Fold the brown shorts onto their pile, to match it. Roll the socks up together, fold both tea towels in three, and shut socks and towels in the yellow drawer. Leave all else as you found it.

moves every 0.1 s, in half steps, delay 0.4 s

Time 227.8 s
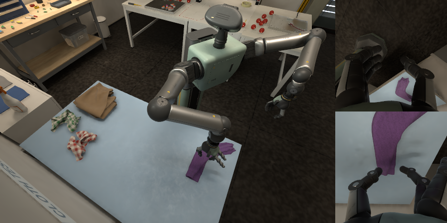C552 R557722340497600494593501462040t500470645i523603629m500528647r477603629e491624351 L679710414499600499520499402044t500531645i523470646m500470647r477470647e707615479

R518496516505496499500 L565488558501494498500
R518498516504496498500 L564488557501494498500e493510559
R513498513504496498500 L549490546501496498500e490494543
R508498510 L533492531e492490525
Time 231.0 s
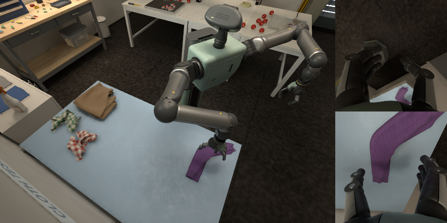C552 R569721349500600500596500473118t500431645i523567647m500567647r477567647e501623348 L706706436500600500528500404044t500531645i523470646m500470647r477470647e707622508

R561518534499480497500t500506500i500488500m500489500r500489500e575504496
R559520533499482497500t500507500i500489500m500489500r500489500
R559522531500482500500t500508499i500495500m500496500r500490500
R561524527500482500500t500509499i500495500m500496500r500496500
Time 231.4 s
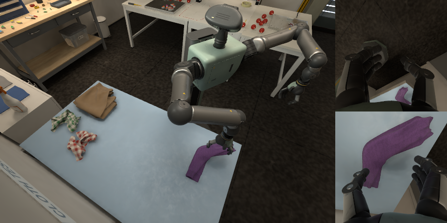C552 R581724355499600500599501487097t500440646i523556647m500555647r477555647e517624345 L706706436500600500528500404044t500531645i523470646m500470647r477470647e707622508

R562526525501482498500t500509500i500496500m500496500r500497500
R554524523501486498500t500503500i500499500m500500499r500499500
R539518517498490499500t500506500i500495500m500495500r500494500e549508508
R522510511498494499500t500499500i500499500m500499500r500499500
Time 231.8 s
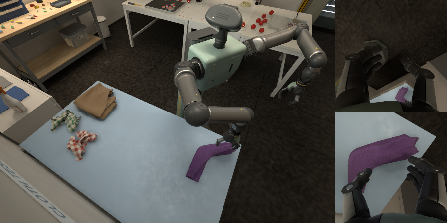C552 R597730363499600500600501502078t500448645i523545647m500545647r477543647e533626345 L706706436500600500528500404044t500531645i523470646m500470647r477470647e707622508

Rt500503500i500499500m500498500
R497500501i500499500m500499500r500500499
Rt500513499i500493499m500494499r500494499
Rt500501500i500501500m500501500r500501500
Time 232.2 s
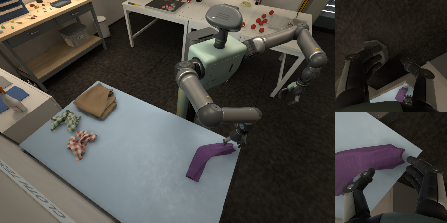C552 R606734366499600500599501510070t500453645i523541647m500542647r477540647e544629347 L706706436500600500528500404044t500531645i523470646m500470647r477470647e707622508

Rt500501500i500501500m500501500r500502500
R499500502t500501500i500499500m500498500r500499500
R501506503t500505500i500495500m500495500r500495500
R503512502
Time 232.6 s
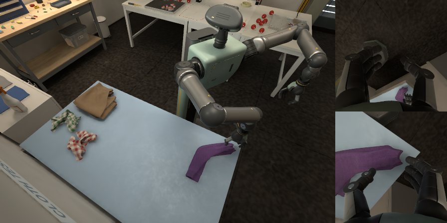C552 R606734367500600500599500511061t500460645i523538646m500538646r477537646e544629347 L706706436500600500528500404044t500531645i523470646m500470647r477470647e707622508

R506520501501498503500t500505500i500495500m500495500r500495500
R508524502500498504500t500505500i500496500m500496500r500496500
R508526502500500504500t500504499i500498500m500498500r500498500
R508526502500500504500t500512497i500494499m500494499r500494499
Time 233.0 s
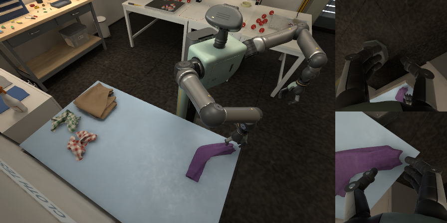C552 R607736367500600500599500511057t500461645i523536646m500536646r477536646e545630347 L706706437500600500528500404044t500531645i523470646m500470647r477470647e707622508

R508528502500500504500t500502500i500499500m500499500r500499500
R510526503498500503500t500506500i500496500m500496500r500496500
R507520504t500497502i500501501m500501501r500501501
R502512504499500502500t500497500
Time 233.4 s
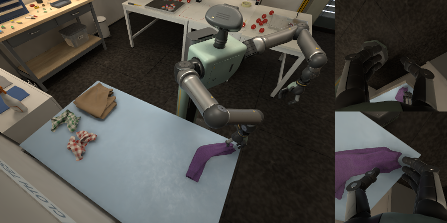C552 R609741367496600500599504511050t500465645i523533646m500533646r477533646e551634348 L706706436500600500528500404044t500531645i523470646m500470647r477470647e707622508

R500506500t500496500i500502500r500502500
Rt500498500m500501500
hold
hold
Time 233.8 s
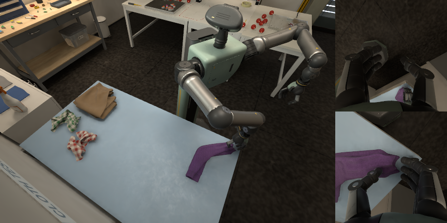C552 R611747368493600499599507511044t500469645i523531647m500531647r477531647e555637350 L706706436500600500528500404044t500531645i523470646m500470647r477470647e707622508

hold
R497500501
hold
R497502501
R497502501
hold
R497502501
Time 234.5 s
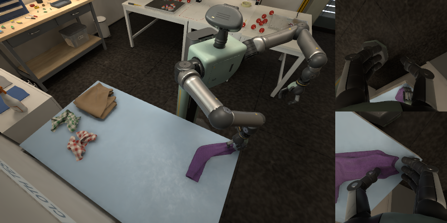C552 R611747368493600499599507511047t500467645i523532646m500532647r477532646e555637350 L706706436500600500528500404044t500531645i523470646m500470647r477470647e707622508

hold
R497502501
R497502501
R496504502
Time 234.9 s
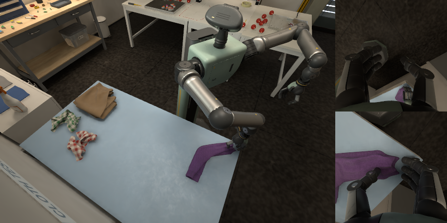C552 R611748368493600499599507511047t500467645i523532646m500532647r477532646e555638350 L706706436500600500528500404044t500531645i523470646m500470647r477470647e707622508

R497504501
R497502501
R497502501
hold
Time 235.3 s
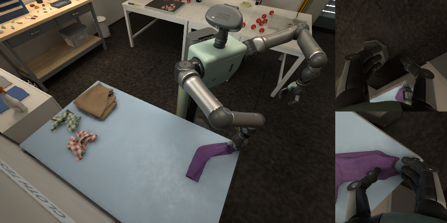C552 R611749368493600499599507511047t500467645i523532646m500532647r477532646e555639350 L706706436500600500528500404044t500531645i523470646m500470647r477470647e707622508

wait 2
Rt500501500i500499500m500499500r500499500
R495502501t500505500i500496500m500495500r500495500
R493502500
R488500500t500505500i500496500r500495500
R488500500t500505500i500496500m500495500r500495500
R488500500t500505500i500496500m500496500r500495500
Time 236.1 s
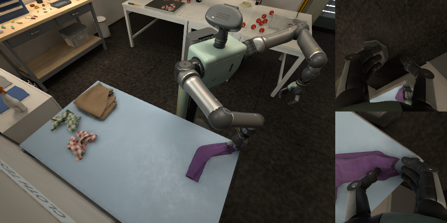C552 R611749368494600499599506511045t500467645i523531646m500530646r477531646e555639350 L706706436500600500528500404044t500531645i523470646m500470647r477470647e707622508

R490500501t500505500i500496500m500496500r500495500
R491500499t500505500i500496500m500496500r500495500
R491500499t500505500i500496500m500496500r500495500
R491500499t500505500i500496500m500496500r500495500
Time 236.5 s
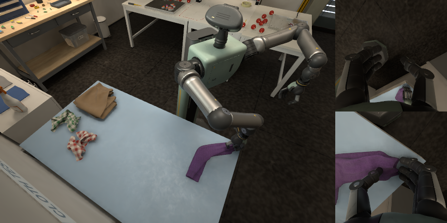C552 R609749367493600499599507511032t500474645i523526646m500524646r477524646e554639349 L706706436500600500528500404044t500531645i523470646m500470647r477470647e707622508

R491500499t500505500i500496500m500496500r500495500
R491502499t500504500i500496500m500496500r500495500
R490502501t500504500i500496500m500496500r500495500
R490500501t500504500i500496500m500496500r500495500
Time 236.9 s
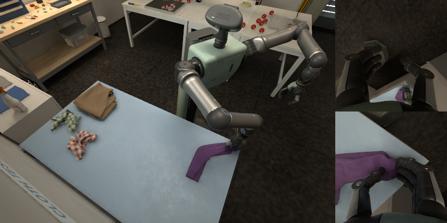C552 R608749367493600499599507511022t500479645i523521646m500520646r477518646e553639349 L706706436500600500528500404044t500531645i523470646m500470647r477470647e707622508

R491500499t500504500i500496500m500496500r500495500
R491502499i500496500m500496500r500495500
R493502500t500503500i500496500m500495500r500495500
R493502500t500503501i500496500m500495500r500495500
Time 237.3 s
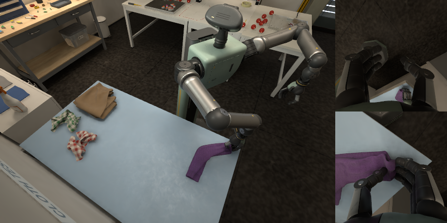C552 R607749367493600499599507511014t500484644i523517646m500516646r477513647e552639348 L706706436500600500528500404044t500531645i523470646m500470647r477470647e707622508

Ri500496500m500495500r500495500
Rt500503501i500496500m500494500r500495500
R497502501t500504500i500496500m500494499r500494499
Rt500499500i500496500m500493499r500494499
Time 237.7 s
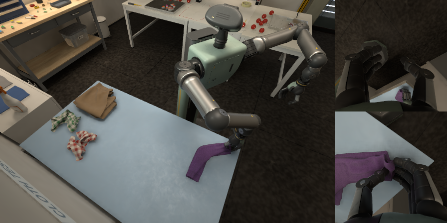C552 R606749367493600499599507511007t500488644i523513646m500512647r477508647e551639348 L706706437500600500528500404044t500531645i523470646m500470647r477470647e707622508

Ri500495500m500497499
Ri500495500
Rt500501500i500495500
Rt500501500i500495500
